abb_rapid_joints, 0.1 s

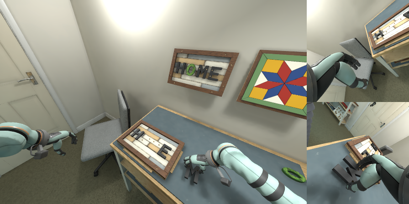R joints 17 51 -22 118 88 -79 0, 393 -201 61, 0 0 -100, 47 88 0, 53, tips 13 8 104, 18 73 105, 4 74 106. L joints 86 110 -96 129 81 -42 52, 412 369 208, 0 1 -100, -98 18 0, 41, tips 13 -12 105, 18 -66 105, 3 -66 106. Torso joints 274. Base. Head 0 27. Camera 133 0 623, 84 0 -54, 0 -100 0
T_ROB_R: MoveAbsJ [16.7,50.5,-21.9,118.1,88.1,-78.5,-0.4], vmax, fine, tool0;
T_ROB_R: g_MoveTo 53.2;
T_ROB_R: Set_thumb [13.0,7.6,104.4];
T_ROB_R: Set_index [17.8,73.3,105.5];
T_ROB_R: Set_middle [3.6,73.6,105.6];
T_ROB_L: MoveAbsJ [86.0,109.9,-95.7,129.0,80.6,-42.1,51.7], vmax, fine, tool0;
T_ROB_L: g_MoveTo 41.5;
T_ROB_L: Set_thumb [12.7,-12.4,104.6];
T_ROB_L: Set_index [18.0,-66.5,105.5];
T_ROB_L: Set_middle [3.2,-66.4,105.7];
Set_torso [273.7];
Set_base [0.0,0.0,0.0];
Set_head [-0.1,27.2];

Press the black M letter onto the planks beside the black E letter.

T_ROB_R: MoveAbsJ [23.0,46.5,-25.7,114.3,85.3,-80.0,4.0], vmax, fine, tool0;
T_ROB_R: g_MoveTo 38.6;
T_ROB_R: Set_thumb [13.7,22.1,103.3];
T_ROB_R: Set_index [17.4,65.3,105.4];
T_ROB_R: Set_middle [3.1,67.2,104.3];
T_ROB_L: MoveAbsJ [86.0,109.9,-95.8,128.9,80.7,-42.0,51.6], vmax, fine, tool0;
T_ROB_L: g_MoveTo 41.8;
T_ROB_L: Set_index [17.9,-66.6,105.5];
Set_head [0.0,27.3];
